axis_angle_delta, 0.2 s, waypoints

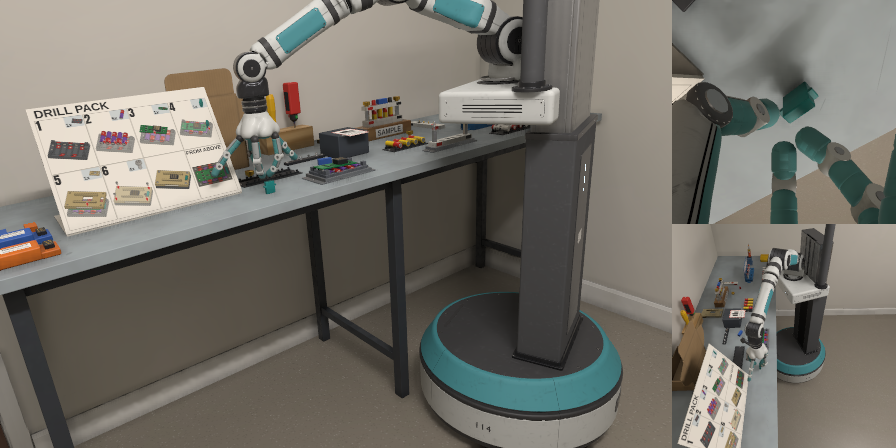R 499 534 878, 0 0 -100, -92 39 0, 18, tips 0 -19 145, 111 -36 131, 10 13 145, -10 13 145, -112 -36 130. Base. Camera -376 1472 1183, 54 -77 -34, -83 -55 -8

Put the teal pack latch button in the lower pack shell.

position: -0.1 -0.1 0.0; rotation: 0.96 -0.27 -0.06 0.1; gripper: 1.3; thumb: 0.0 -0.2 0.2; index: 0.2 -0.1 -0.2; middle: 0.3 0.4 0.2; ring: -0.3 0.4 0.2; little: -0.1 0.0 -0.1
base: 0.0 0.0 0.0
